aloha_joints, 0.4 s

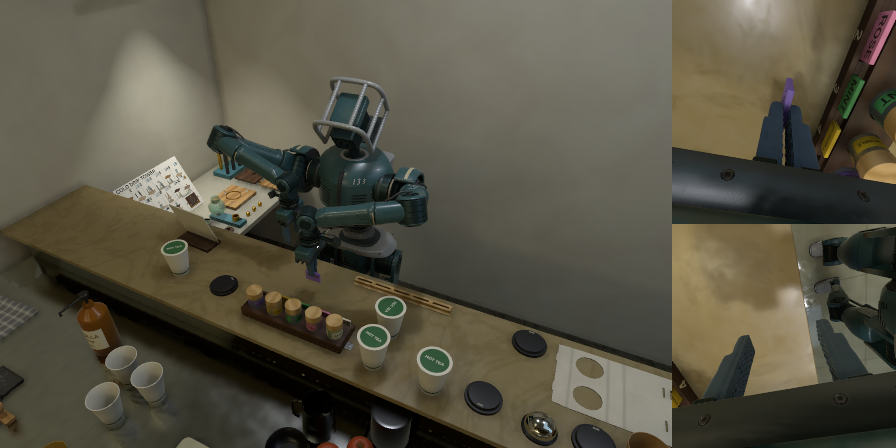R joints 132 39 -113 136 -63 73 -4, 280 -126 111, 0 0 -100, -100 0 0, 60. L joints 116 19 -107 98 -66 80 -17, 423 38 109, -2 1 -100, 100 0 -2, 5. Torso joints 503. Base. Camera 1340 615 1063, -72 -38 -58, -46 89 -2
[2.021, 0.338, -1.868, 1.711, -1.149, 1.405, -0.298, 0.04, 2.307, 0.688, -1.973, 2.375, -1.097, 1.268, -0.076, 0.55, 0.503, 0.000, 0.000, 0.000]

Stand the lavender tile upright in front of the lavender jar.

[1.952, 0.010, -1.852, 1.224, -1.109, 1.470, -0.434, 0.00, 2.308, 0.690, -1.972, 2.375, -1.095, 1.269, -0.077, 0.55, 0.503, 0.000, 0.000, 0.000]
